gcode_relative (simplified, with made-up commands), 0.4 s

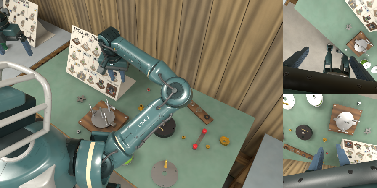R 403 -216 329, 6 -2 -100, 9 100 -1, 34. L 438 208 414, 0 0 -100, 0 -100 0, 110. Base. Camera -223 -403 990, 64 9 -77, 11 -99 -3

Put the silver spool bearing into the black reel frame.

T1 G91 G1 X70.0 Y-32.3 Z-77.4 A0.0 B-1.9 C-3.2 S33.9
